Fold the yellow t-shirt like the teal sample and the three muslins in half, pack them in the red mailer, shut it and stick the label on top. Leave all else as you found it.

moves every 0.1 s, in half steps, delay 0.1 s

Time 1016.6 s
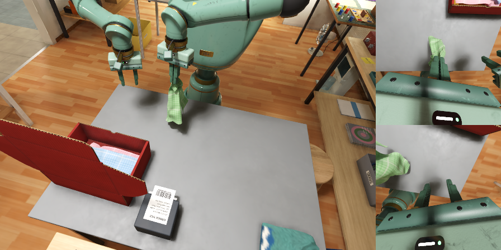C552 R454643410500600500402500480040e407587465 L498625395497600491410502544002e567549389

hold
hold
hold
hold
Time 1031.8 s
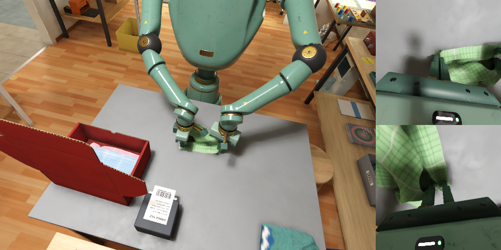C552 R510698377500600500477500403019e473614431 L550691368500600499411500545002e601591389

hold
R499512502500500500497
hold
hold
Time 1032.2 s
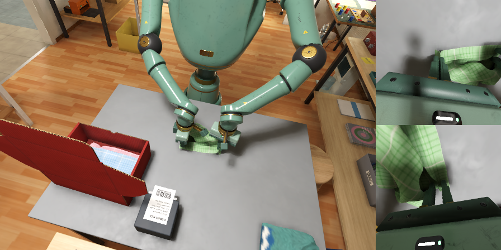C552 R510698377500600500477500403016e473614431 L550691368500600499411500545002e601591389

hold
R499512502500500500495
hold
hold
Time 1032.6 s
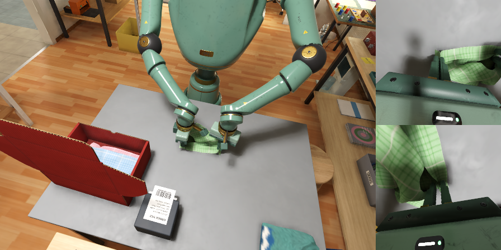C552 R510698377500600500477500403012e473614431 L550691368500600499411500545002e601591389

hold
R499512502500500500496
hold
hold
hold
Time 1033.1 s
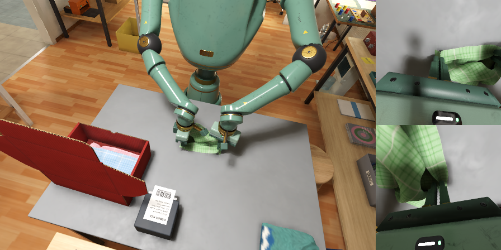C552 R510698377500600500478500403008e472614431 L550691368500600499411500545002e601591389

R497512500502502501497
hold
hold
R497512503500500500500
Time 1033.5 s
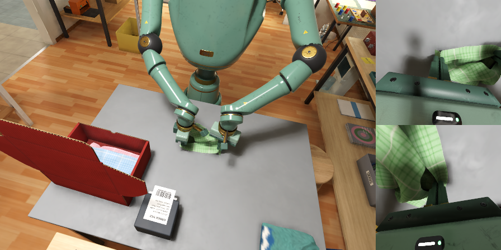C552 R510698377500600500477500403003e473613431 L550691368500600499411500545002e601591389

hold
hold
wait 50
R497498503 L500498500501498498500
R496484505 L498492499501496498500
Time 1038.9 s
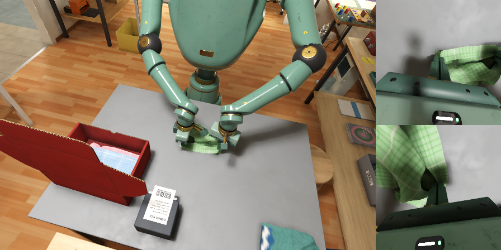C552 R510698377500600500477500403002e472614431 L550691368500600500410500544002e601591389

R496474502 L498490499500496500500
R496470505 L500488500500496500500
R495460512e457486496 L498476506500494500500
R493452518 L494462513500494500500
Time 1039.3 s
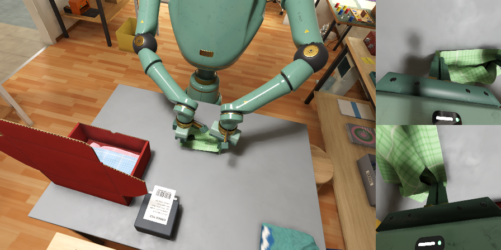C552 R510691378500600500477500403002e465612431 L549688368501600500409501541002e602589388

R491448521500500500500 L493454518500494500500e513456487
R489446522 L492454519500494500500
R489446522 L492454519501494498500
R491448524 L492454519501494498500
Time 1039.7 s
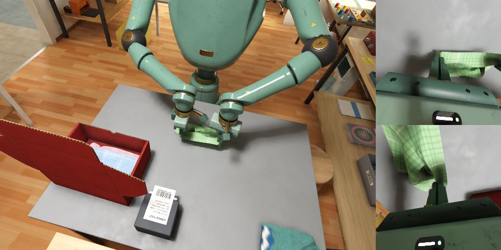C552 R508679383500600499477499403002e455609432 L548678372500600499407500537002e605581386

R492446522 L492454516500494500500
R491446524 L492454519500494500500
R487446528 L487450528503494500500
R484446536503500500500 L485448537504494498500
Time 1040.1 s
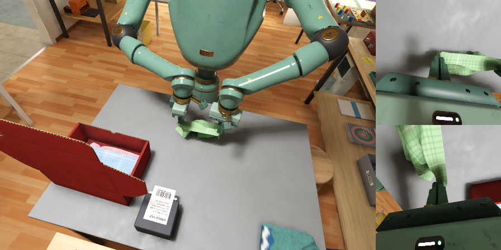C552 R506667388500600500477500403002e447605432 L546667376500600500406500533002e606574384

R483446540506500499500 L483446540504494498500
R481446542 L483446540504494498500
R483446540506500499500 L483446540506494499500
R483446540 L481446542506494499500
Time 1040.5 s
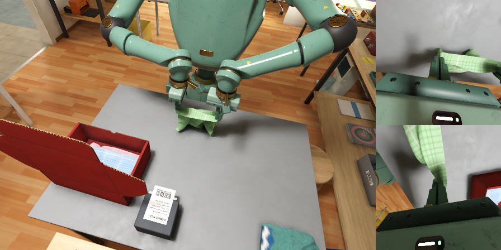C552 R502655396501600502477502403002e438599432 L542655384501600502404500528002e605565383

R483444540506500499500 L483446540504492498500
R484446541506500499500 L484448541504492498500
R490460541506500499500 L493460541507496498500
R498474540508500499500 L498472540507500498500
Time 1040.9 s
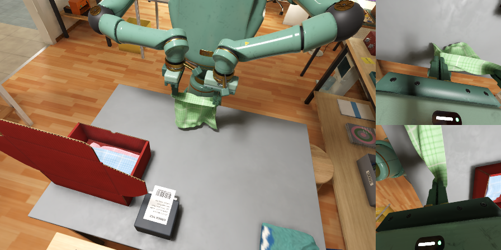C552 R498643405502600504477505403002e431591433 L538643393501600505403500523002e602557383

R503480541510500498500 L501480540507500498500
R501480540510500498500 L502480538507500498500
R501480540508500499500 L501480540510500498500
R501480537508500499500 L501480537508500499500
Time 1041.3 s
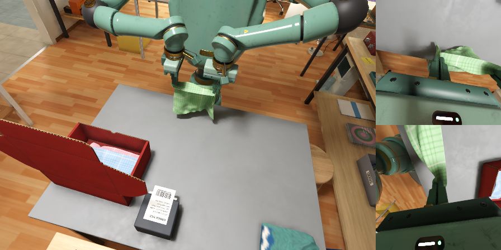C552 R498638413503599510477511403002e429587433 L539637401503599510403500523002e601554383

R501488524 L502490523504500498500
L501498508
hold
hold
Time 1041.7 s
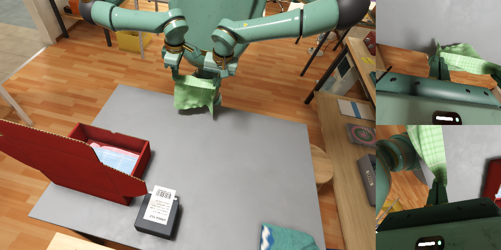C552 R499635417503599513477514404002e428585433 L539635405504599513403501523002e601552383

hold
hold
hold
hold
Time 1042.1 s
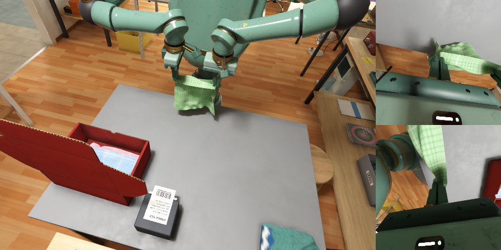C552 R499635417503599513477514404002e428585433 L539635405504599513403501524002e601552383

hold
hold
hold
hold
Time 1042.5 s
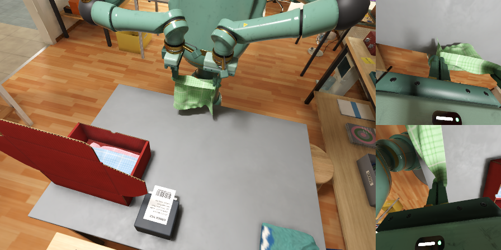C552 R499635417503599513477514404002e428585433 L539635405504599513403501524002e601552383

hold
hold
hold
hold
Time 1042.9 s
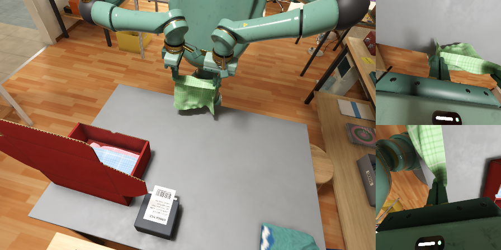C552 R499635417503599513477514404002e428585433 L539635405504599513403501524002e601552383

hold
hold
hold
hold
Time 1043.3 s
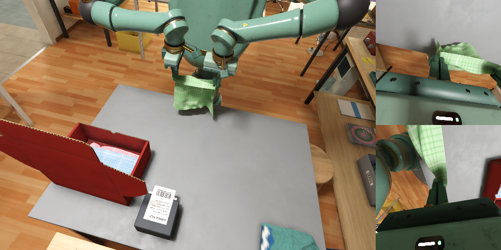C552 R499635417503599513477514404002e428585433 L539635405504599513403501524002e601552383

hold
hold
hold
R502510523506500499500e499508504 L502510523506500499500
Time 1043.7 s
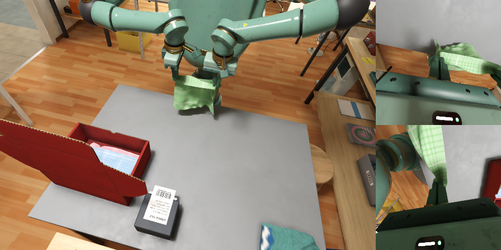C552 R499635417503599513477514404002e428585433 L539635405504599513403501524002e601552383

R504518542510500498500e495514509 L504520542510500498500
R505522551510500498500e494512511 L504522552510500498500
R504522552510500498500 L504520552510500498500
R504522552510500498500 L505520551511500499500
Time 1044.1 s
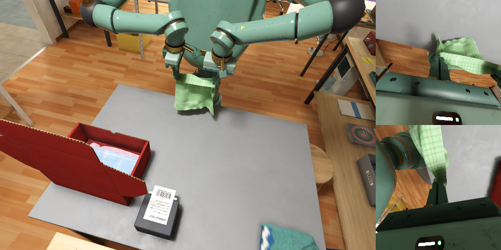C552 R499639426505598519477520405002e427589436 L539638414505598519403501524002e598556383

R503522547510500498500 L505524548511500499500
R501526524 L501526527
R497530503500500500500 L497528503498500499500
R495530493497500500500 L495530491494498501500
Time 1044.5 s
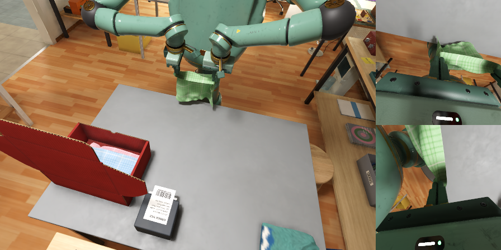C552 R500643433506597524477525406002e426593439 L540643421506597525403500524002e596560382

R495530488496500502500 L495532488
R492532478493500502500 L492532478495500503500
R491534467493500502500 L491534467493500502500
R488534461493500502500e504516508 L490534461493500502500
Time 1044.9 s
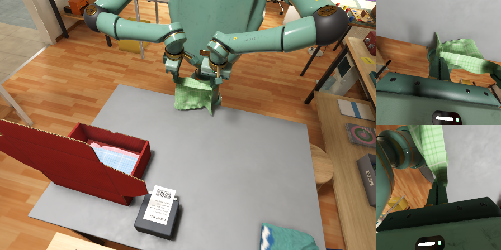C552 R498650429505598521477521405002e427597441 L538650417505598521403500523002e595565382

R489534460494500501500 L489534460493500502500
R490536461493500502500 L489534460493500502500
R490534461493500502500 L489534460492500501500
R489534463493500502500 L490534461493500502500
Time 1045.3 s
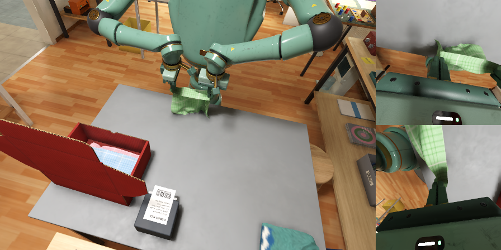C552 R496657421504599517477517404002e429601442 L536657409504599517403500524002e594569383

R488534461492500501500 L489534460493500502500
R488534461492500501500 L489534463493500502500
R489534463493500502500 L489534463493500502500
R490534461493500502500 L490534461493500502500
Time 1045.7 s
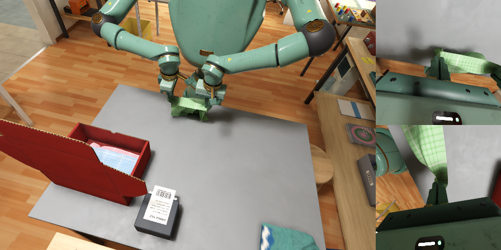C552 R494664412503599512477512403002e431604443 L534664400503599512403500524002e593574383

R490534461493500502500 L489534460493500502500
R488534461493500502500 L489534460493498502500
R489534460492500501500 L489534460492498501500
R489534460492500501500 L490534461492500501500
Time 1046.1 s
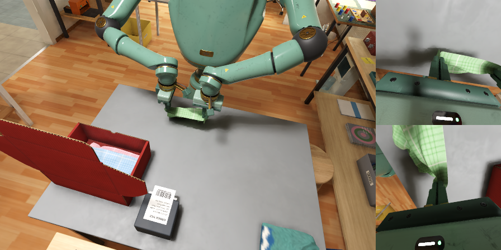C552 R491671403501600507477507403002e434607443 L531671391502600508403500523002e590579385

R489534463493500502500 L490532461493500502500
R490534461493500502500 L490534461493500502500
R489534460492500501500 L489534460493500502500
R489534460492500501500 L488534461493500502500
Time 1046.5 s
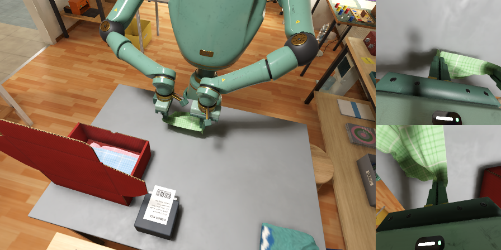C552 R489679395500600503477503403002e438609442 L529678383501600503403501523002e587584386

R489534463 L488534461493500502500
R490534461493500502500 L490534461492500504500
R490534461492500501500 L490534461492500504500
R490534461492500501500 L489534460493500502500
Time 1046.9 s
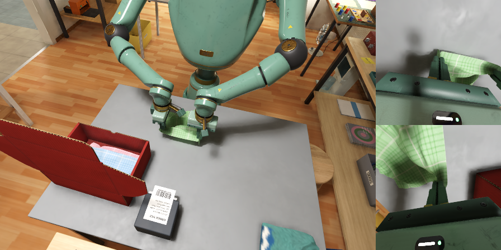C552 R487686386499600498477498403002e442611440 L527685374500600498403500523002e584590389

R489534460493500502500 L489534460492500501500
R489534460493500502500 L489534460492500501500
R489530463492500501500 L489532463493500502500
R495518478 L493520476
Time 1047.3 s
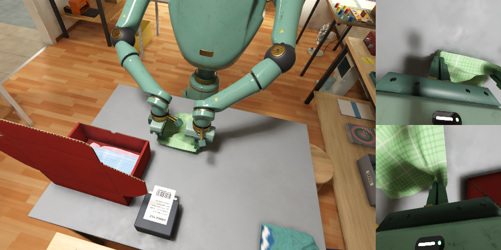C552 R484693378498600493478493403002e448613438 L524693366499600493403500524002e578597393

R499508492
hold
hold
hold
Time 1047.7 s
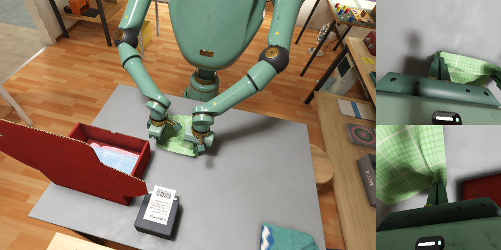C552 R484694376499600492478491403002e449613437 L524694364498600492403500524002e577597394

hold
R502508504503500500500 L502508501503498500500
R505514507506500499500 L503514503506500499500
R505516507508502499500 L503518503507500498500
R505516507508502499500 L502518501507500498500
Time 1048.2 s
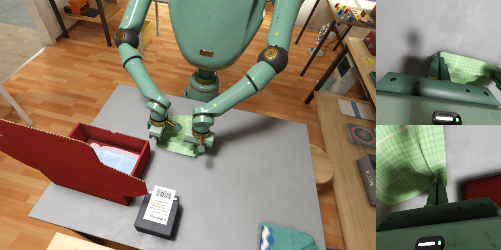C552 R485696377499600494477494403002e451613437 L524696364499600495403500524002e576599395

R505516507507500498500 L502518501507500498500
R506516508507500498506 L503522503507500498510
R503510505 L506512499504500498507
R502510504503500500506 L507506501501500498503
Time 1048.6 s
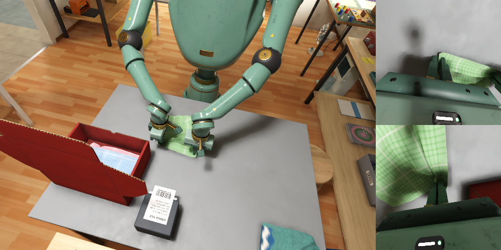C552 R485698378500600500477500403006e454614436 L525698364500600500403500523012e573602398

R502510504 L510506498
R502510504500500500507 L510506498500500500511
R502510507 L510506498
R502510507500500500507 L510506498500500500507
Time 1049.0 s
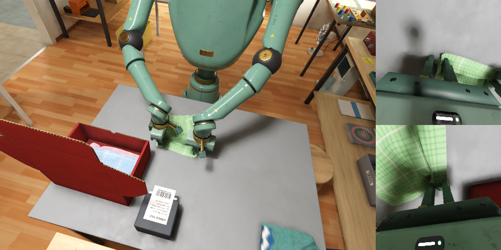C552 R486698378500600500477500403019e454614436 L527698364500600500403500523023e575602397

L510506498
R501510506500500500507 L510506498500500500508
L510506498
R501510506500500500506 L510506498498500499507
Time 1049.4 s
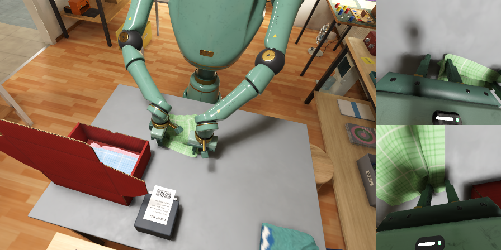C552 R486698379500600500477500403032e453614436 L529698364500600500403500523039e577601396

L513506497
R501510506 L510506498
L507506498
hold
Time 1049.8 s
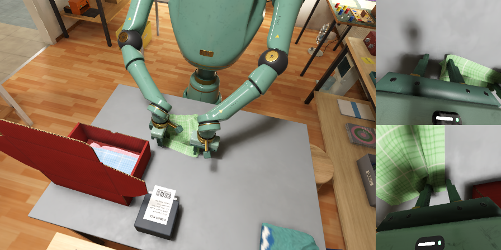C552 R486698379501600500477500403037e453614437 L530698364500600500403500523046e579601395

hold
hold
hold
R497496503 L504494498500506500500
R497482503 L506482499500510500500e518472478
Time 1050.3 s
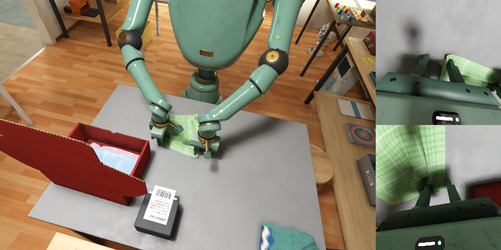C552 R486697380501600500477500403038e452614437 L531698364500600500403500525046e580601395

R499470502 L503474500498512499500
R497470503 L503474503500514497500
R496480507 L506482508501522498500
R497488513 L505490512500530500497
